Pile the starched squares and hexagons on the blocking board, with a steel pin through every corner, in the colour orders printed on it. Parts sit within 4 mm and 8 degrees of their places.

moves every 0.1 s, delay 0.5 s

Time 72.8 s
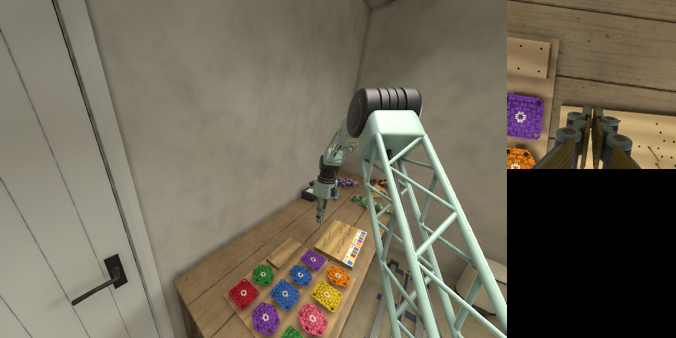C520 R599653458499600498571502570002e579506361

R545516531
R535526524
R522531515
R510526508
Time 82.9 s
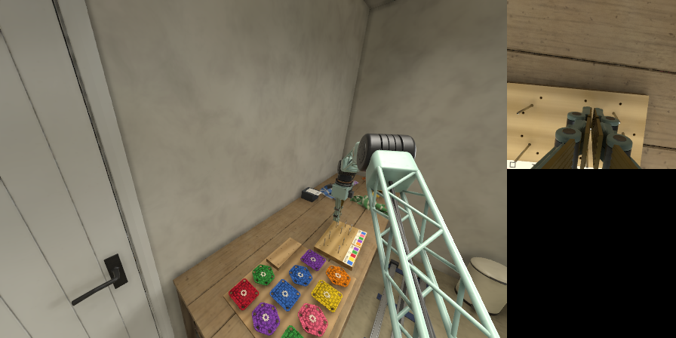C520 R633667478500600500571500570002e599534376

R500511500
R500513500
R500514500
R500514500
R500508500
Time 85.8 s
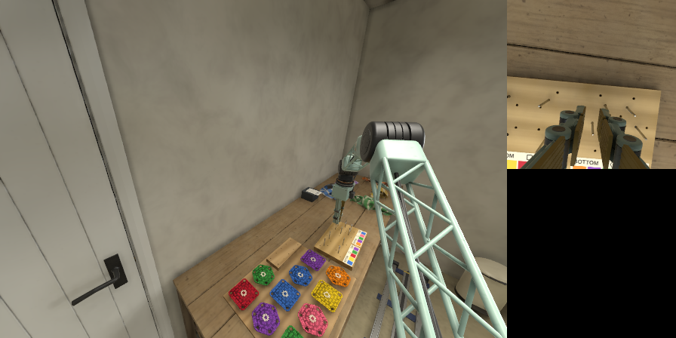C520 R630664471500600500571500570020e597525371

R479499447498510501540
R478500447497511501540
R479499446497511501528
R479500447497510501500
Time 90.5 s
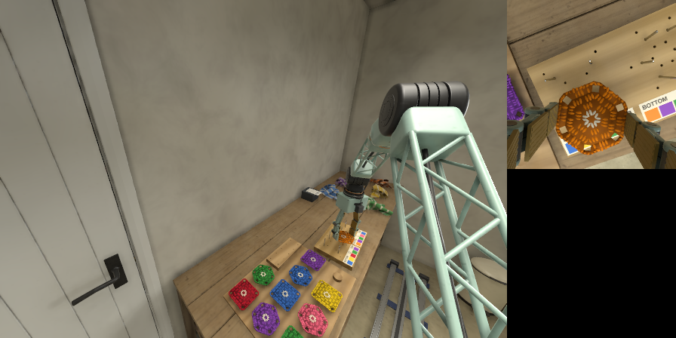C520 R626663440499600498596502528097e595505355

R518510531
R512511521502499498500
R506507511
hold
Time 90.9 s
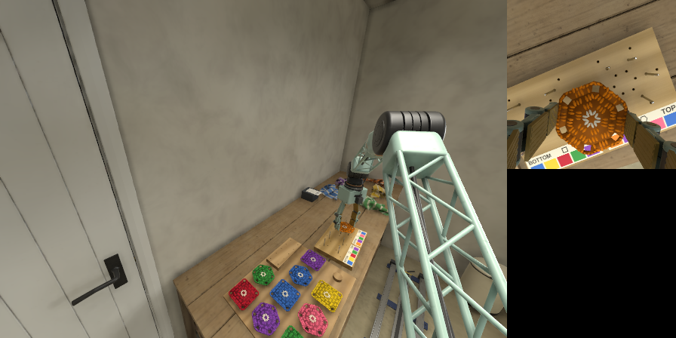C520 R637663460499600498596502529097e601520366

hold
hold
hold
hold
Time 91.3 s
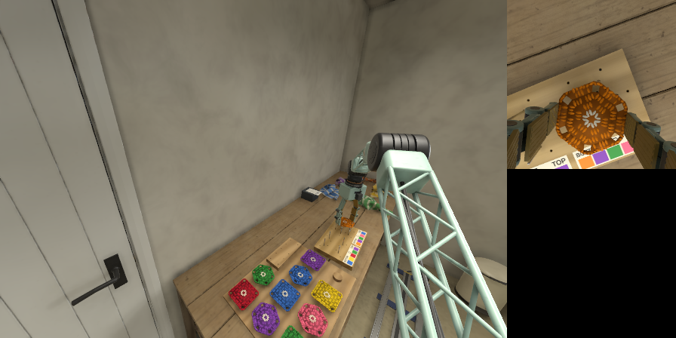C520 R644666473499600499596501530097e606535373

R500507500
R500515500
R500522500
R500523500
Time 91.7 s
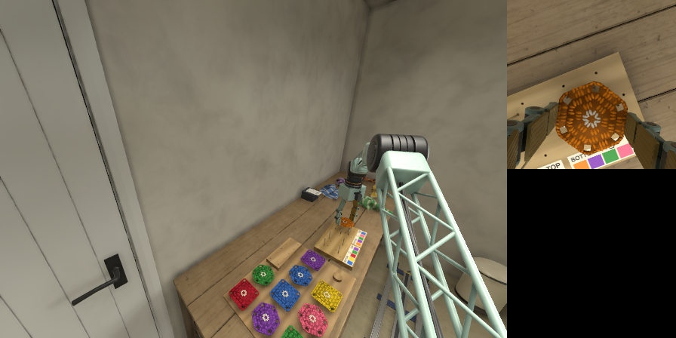C520 R645667474500600500595500530097e605534373

R500524500
R500523500
R500518500
R500513500
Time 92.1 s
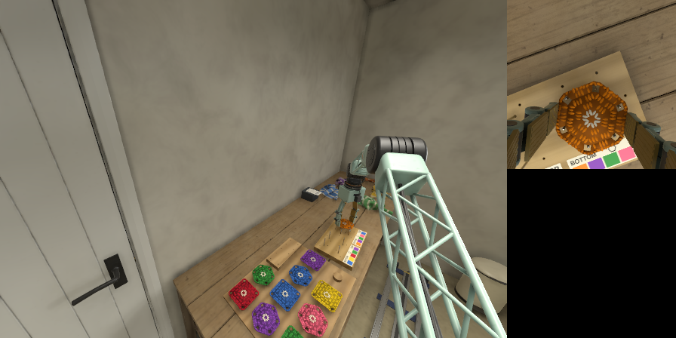C520 R645671474500600500595500530097e606536374

hold
R500501500
hold
hold
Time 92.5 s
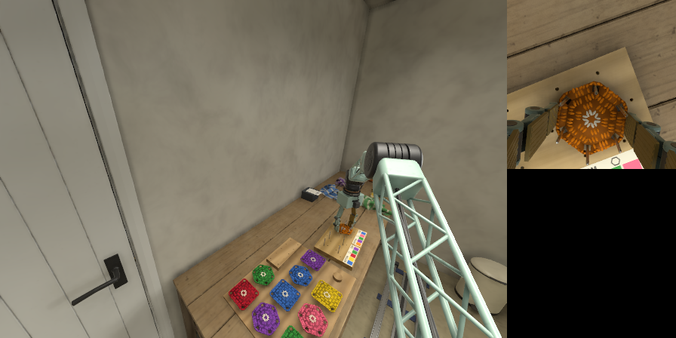C520 R645681474500600500595500530097e607541377

R500501500500500500513
hold
hold
hold
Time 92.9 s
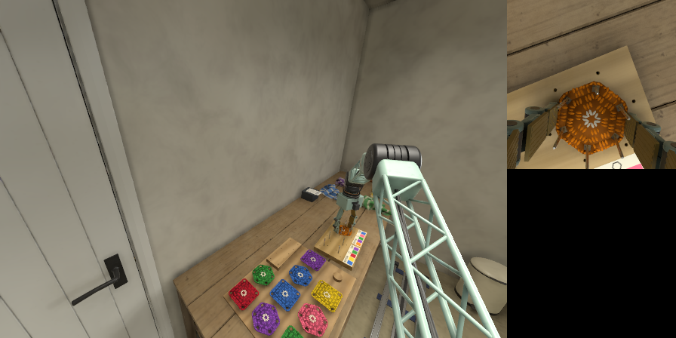C520 R645683474500600500595500530097e607542377

hold
hold
R500491500
R500475500
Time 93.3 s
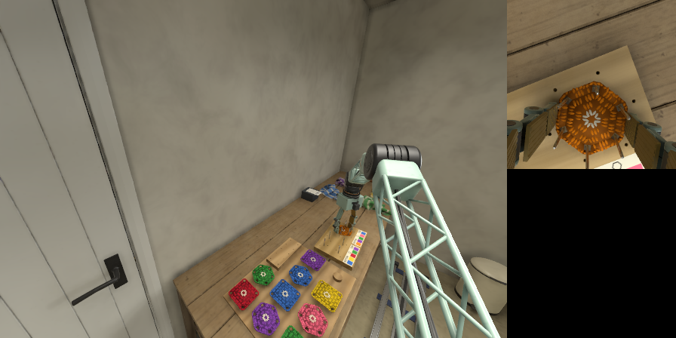C520 R645683474500600500595500530105e607543377

R497461497
R491456492
R481463484
R470475473
R462488465
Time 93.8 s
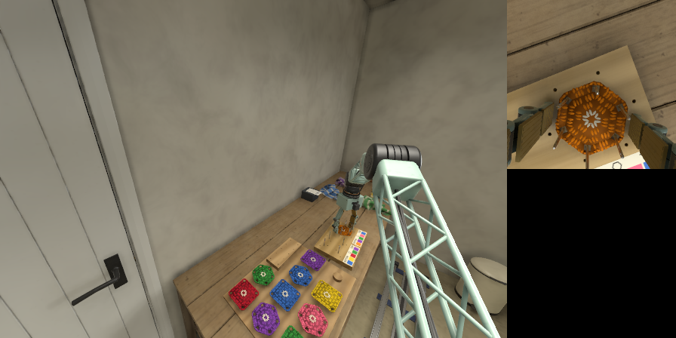C520 R645682474500600500595500530111e607542377

R459494462499501501500
R458496462
R458498462
R458499463
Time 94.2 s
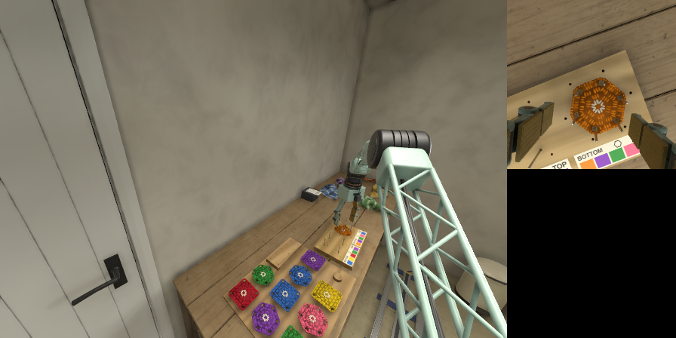C520 R641666471500600501595499530111e603529371

R458500463
R459500462
R458500462
R459500462498501501500
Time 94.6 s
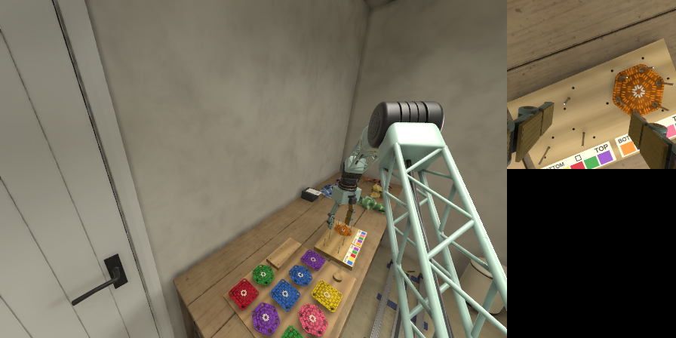C520 R624662455501600502596499529111e593511361

R459500463
R459500463
R458501463
R458501462
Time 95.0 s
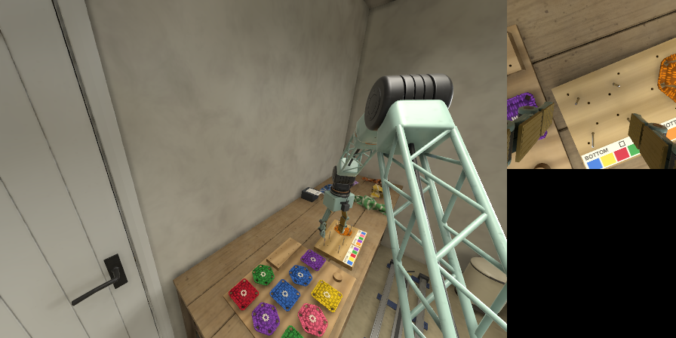C520 R607662439501600502596499529111e583498353

R459500462
R459500462
R459500463
R458500463498501502500
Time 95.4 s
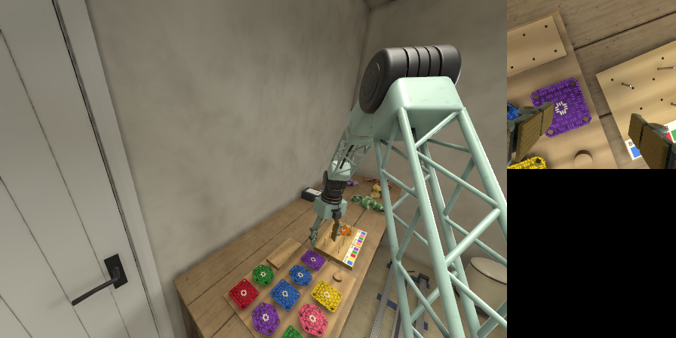C520 R589662423501600502596498528111e573488344

R458500463
R458501463
R458500463498500501500
R459500463
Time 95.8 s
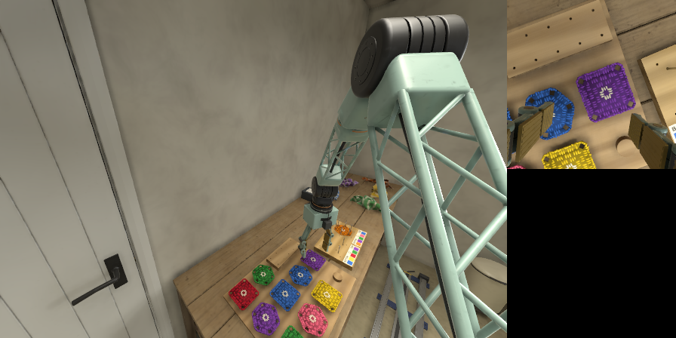C520 R571662407501600502596498528111e563481337

R459500463
R458501463498500502500
R458501463
R458503463
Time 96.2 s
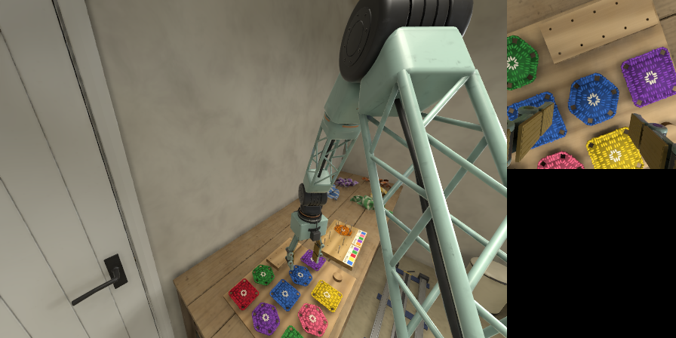C520 R554662391501600502596499527111e553475329

R459507463
R461515466498501502500
R466525470
R475531478
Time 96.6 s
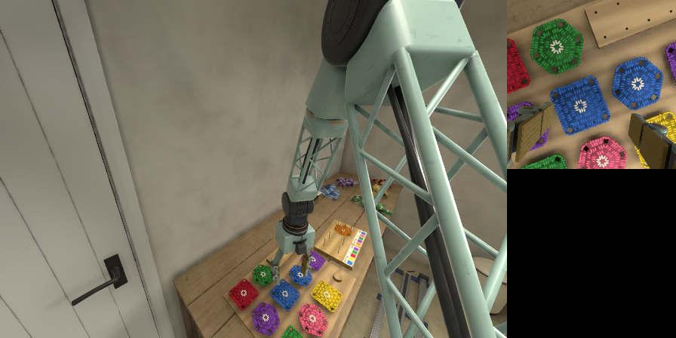C520 R536662375502600502596498527111e542471321

R486532487
R494524495
R498512500
hold
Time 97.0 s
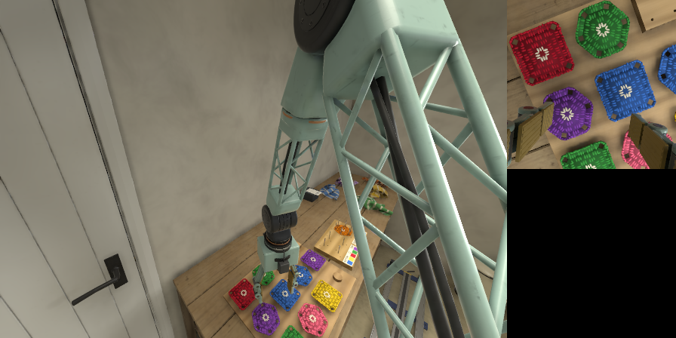C520 R519665359502600502597498526111e530470317

hold
hold
R500501500
R500502500
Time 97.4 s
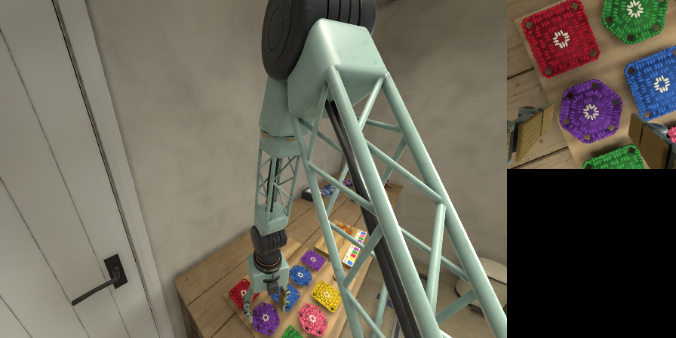C520 R512677352501600500597499526111e521477326

R500508501
R500513501
R499515501
R500511500
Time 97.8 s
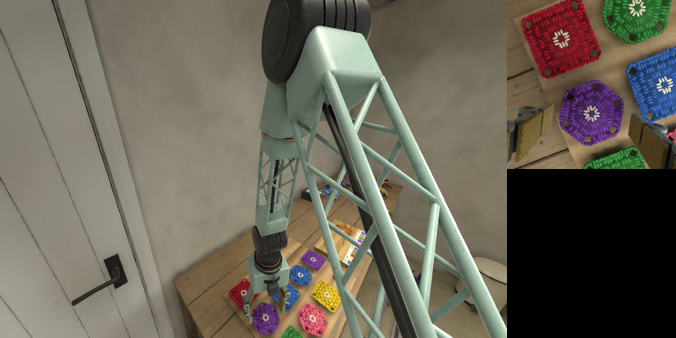C520 R512677353500600500597500526111e522478327

R500506500
hold
hold
hold
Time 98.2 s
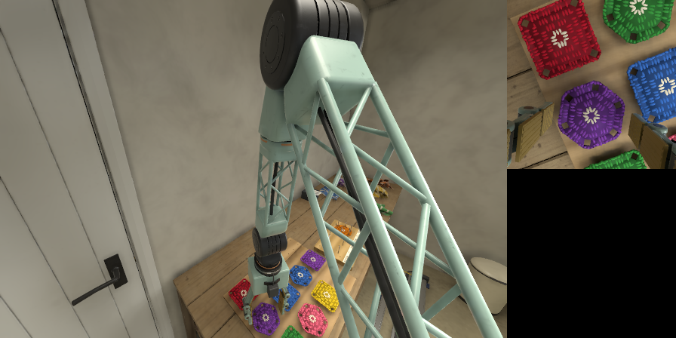C520 R512680353500600500597500526111e521480330

R500500500500501500482
hold
R500500500500500500500
hold
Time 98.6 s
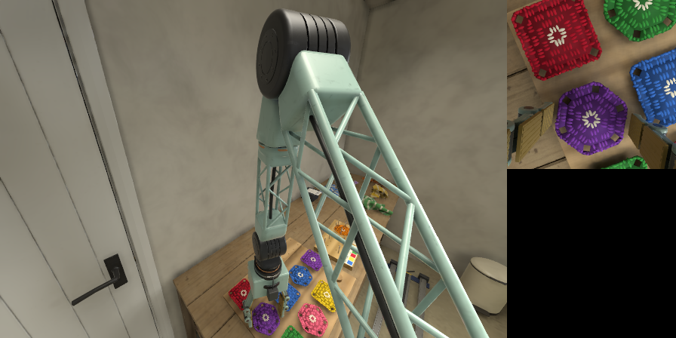C520 R512684353500600500597500526111e519483333

hold
hold
R500498500500500500493
R501485501500500500504
R504472504
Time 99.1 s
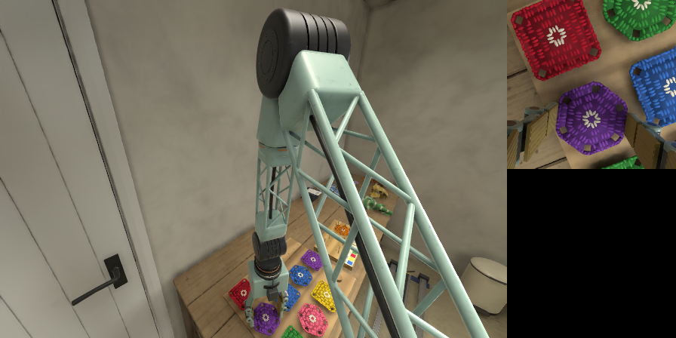C520 R512683353500600500597500525098e519483333

R514464512
R525465522
R535472530
R539482535500500499500
R541490539
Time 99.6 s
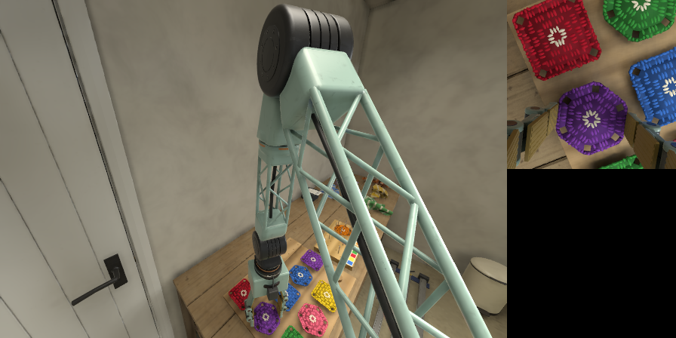C520 R512681353500600500597500525097e521481331

R543494538
R543497539501499498500
R543500539
R543501538
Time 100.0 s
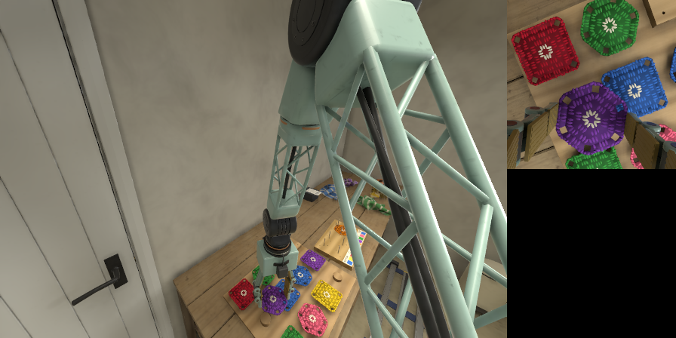C520 R521667361498600499597502526097e533472321

R543501538
R543501538
R543501539
R543501539
